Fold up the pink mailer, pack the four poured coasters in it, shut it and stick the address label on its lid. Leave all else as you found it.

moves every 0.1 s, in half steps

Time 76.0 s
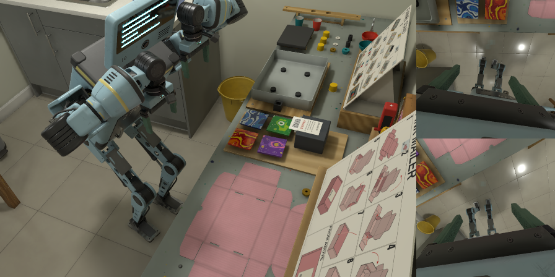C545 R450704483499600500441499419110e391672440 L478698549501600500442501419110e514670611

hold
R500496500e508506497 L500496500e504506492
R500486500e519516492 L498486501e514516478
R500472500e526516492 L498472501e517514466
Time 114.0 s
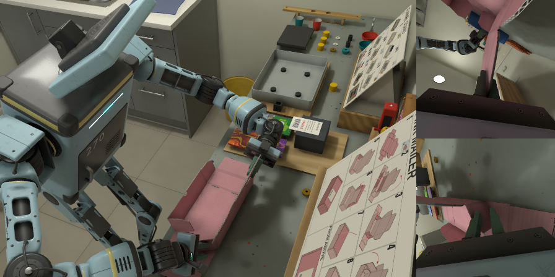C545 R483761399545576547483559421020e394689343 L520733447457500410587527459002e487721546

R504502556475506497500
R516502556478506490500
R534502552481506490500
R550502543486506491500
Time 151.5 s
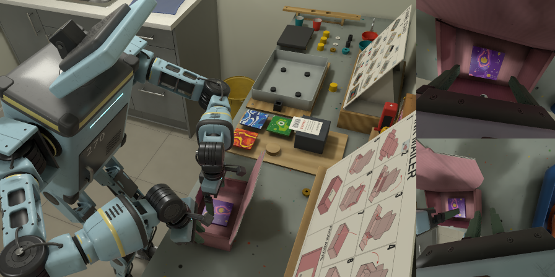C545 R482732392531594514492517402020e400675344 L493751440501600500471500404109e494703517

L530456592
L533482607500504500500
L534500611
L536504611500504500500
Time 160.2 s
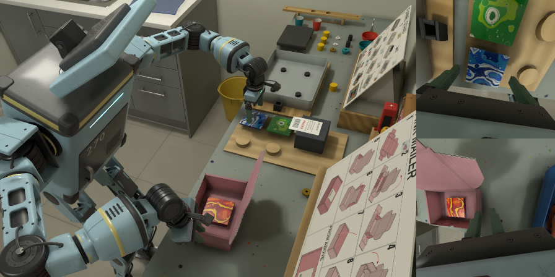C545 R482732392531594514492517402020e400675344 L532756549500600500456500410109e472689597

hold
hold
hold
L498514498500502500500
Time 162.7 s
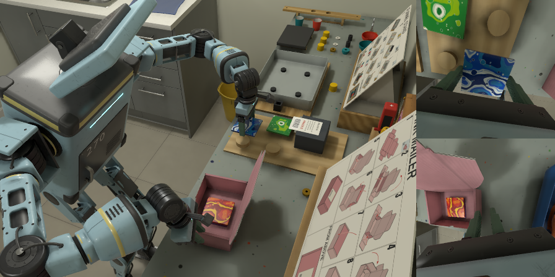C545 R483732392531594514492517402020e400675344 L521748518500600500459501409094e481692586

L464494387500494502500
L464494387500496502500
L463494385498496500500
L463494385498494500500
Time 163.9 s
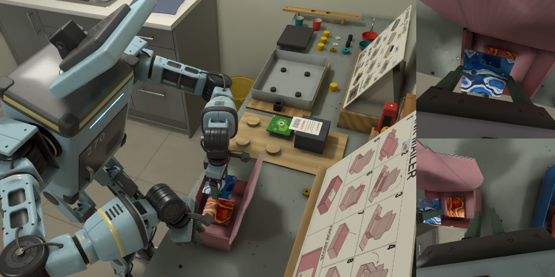C545 R482732392531594514492517402020e400675344 L495748446500600500470500405094e496703524

L476564427
L488588462
L498584488
L502556500
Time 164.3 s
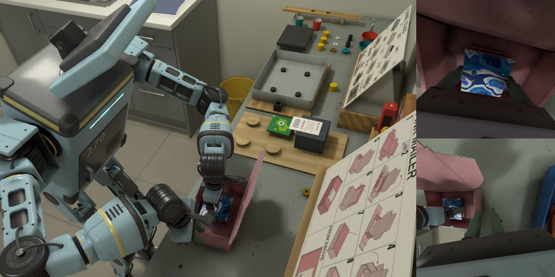C545 R483732392531594514492517402020e400675344 L493765438500600501471501404094e491709514

L502526502
hold
hold
hold
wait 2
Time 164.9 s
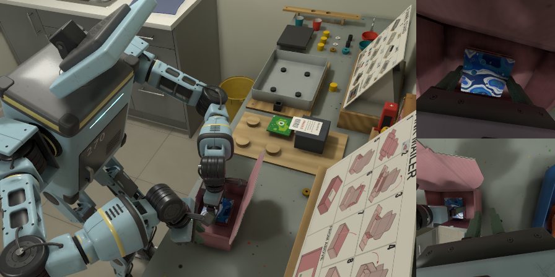C545 R482732392531594514492517402020e400675344 L493767438500600500470500404094e491710515

L500500500500500500516
hold
hold
hold
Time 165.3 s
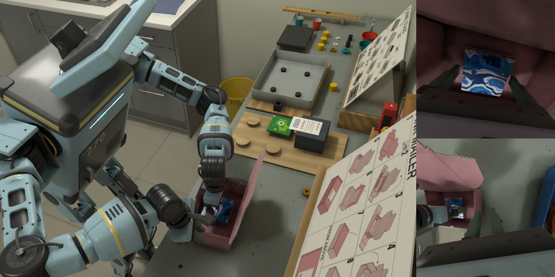C545 R482732392531594514492517402020e400675344 L493767438500600501470501404110e491710515

L500484500
L500454502
L500432502
L500428502
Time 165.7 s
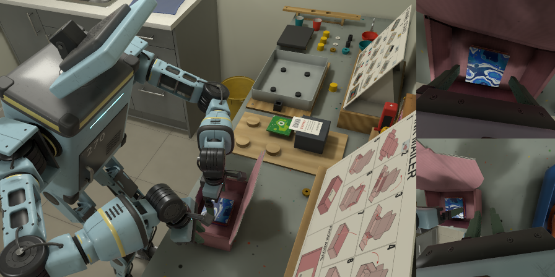C545 R482732392531594514492517402020e400675344 L493756439500600500470500404110e492707515

L507432525500494500500
L522440567500486500500e518484564
L538458602500484500500
L547482615500488502500
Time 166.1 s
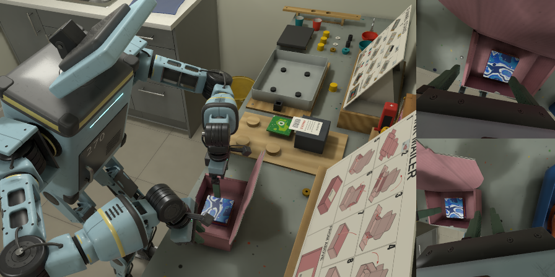C545 R482732392531594514492517402020e400675344 L499745454501600500479500402110e496702527

L551500616500492502500
L553504615500492500500
L555504615500490500500
L556504611500484500500
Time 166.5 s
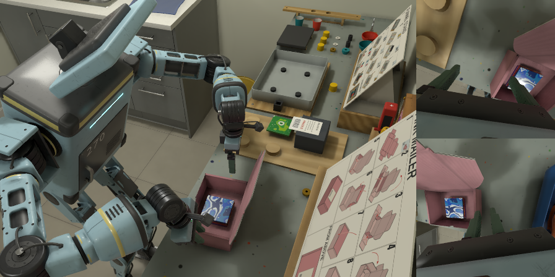C545 R482732392531594514492517402020e400675344 L511745480500600500486500401110e495701551

L564508607500470500500
L574512597500452500500
L581512593502440502500
L581514591500438502500
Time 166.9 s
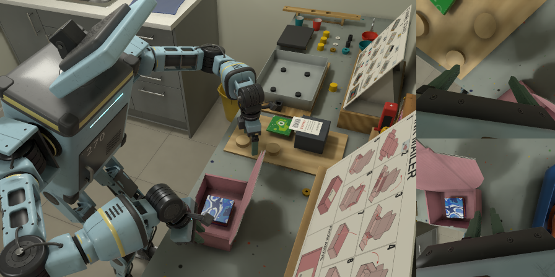C545 R482732392531594514492517402020e400675344 L527748501500600500523500403110e491698567

L581514591500438500500
L581512591500436500500
L581512591500436500500
L579514592502438500500
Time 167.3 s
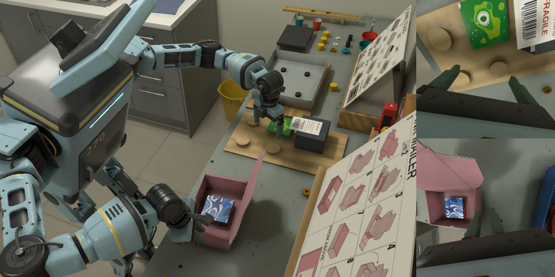C545 R482732392531594514492517402020e400675344 L544751521499600500565500424110e488697573

L579518592502438500500
L580524589500438498500
L567528574502450498500
L538530543504474499500
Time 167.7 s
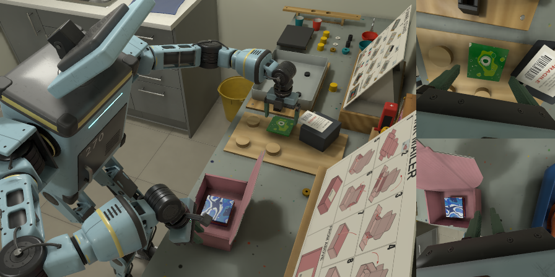C545 R482732392531594514492517402020e400675344 L558755537500600499589499454109e489697572

hold
L501508504
hold
hold
hold
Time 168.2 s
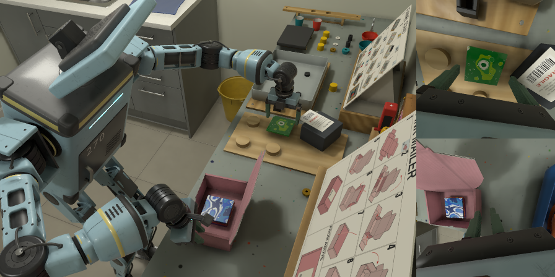C545 R482732392531594514492517402020e400675344 L558755537501600500589499455109e489697572

L496518501500498502500
L492532502
L494536501
L496532499502498502500
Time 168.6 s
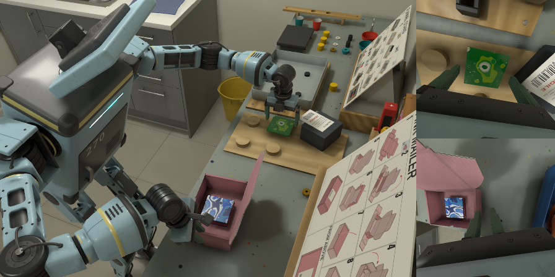C545 R482732392532594514492517402020e400675344 L558759538502600499590497456109e488699572

L496540501
L494544501
L494544501
L492542502
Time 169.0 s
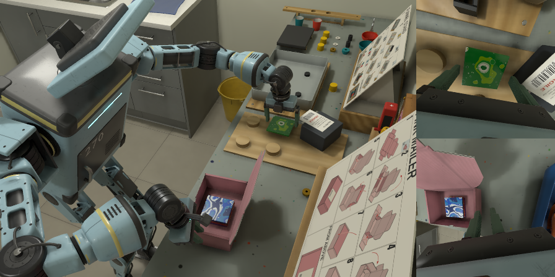C545 R482732392532594514492517402020e400675344 L558760537508600498590492457109e487699574

hold
hold
L490540502506502519460
L490540502506502519460
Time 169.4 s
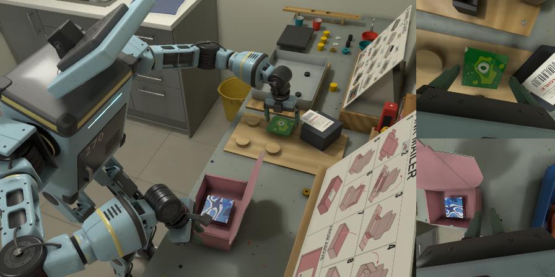C545 R482732392532594514492517402020e400675344 L559760537509600497590491457104e487699574

L492540502506502519460
L484538501506502519460
L483534497506502517460
L484526493505504515460
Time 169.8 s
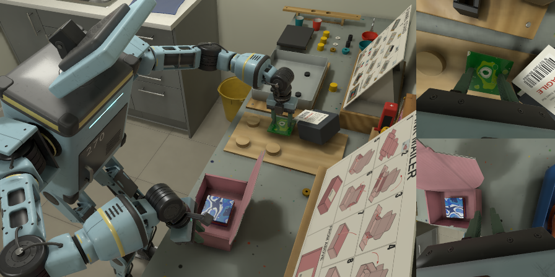C545 R482732392531594514492517402020e400675344 L558762538503600499590497457046e488700573

L492522493502504510460
L497520497501502506462
hold
hold
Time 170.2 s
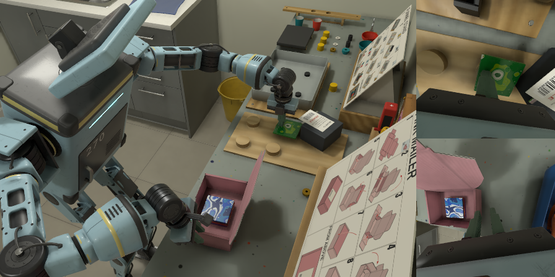C545 R482732392531594514492517402020e400675344 L558762538501600500590500457000e489700571

L495512495
L485478485500508500500
L471438467498514500500
L453422444498530500500
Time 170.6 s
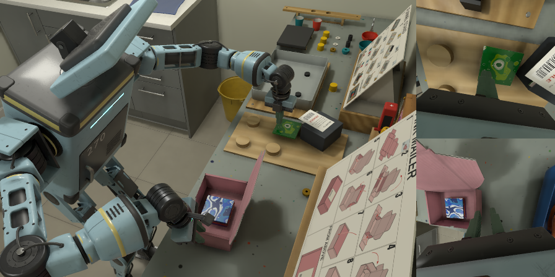C545 R483732392531594514492517402020e400675344 L555756535501600500588499453000e488698573

L434440428500546502500
L425468418500556502500
L425488416500560500500
L424498414500562500500
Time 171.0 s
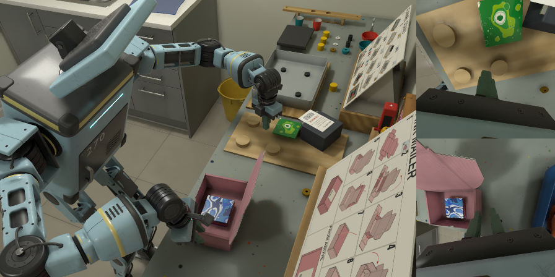C545 R483732392531594514492517402020e400675344 L538748516501600500560500420000e488696575

L422496414500562500500
L422496414500562500500
L425498416500562502500
L427498417500562502500
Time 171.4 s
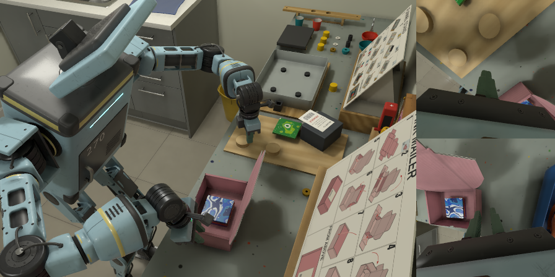C545 R482732392531594514492517402020e400675344 L522747498500600500516500401000e490699568

L429496415500560500500
L431496408500548500500
L440498400500536500500
L446502391500524502500
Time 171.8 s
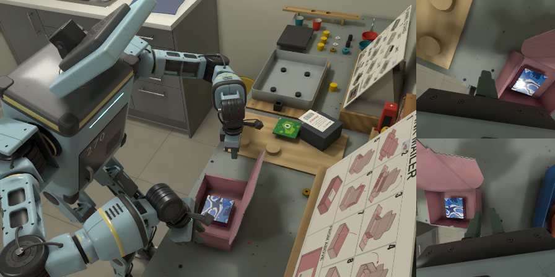C545 R482732392531594514492517402020e400675344 L508746477500600500483500402000e494701554

L451502386500516502500
L453500383500514500500
L453502385500512500500
L459518392500510500500
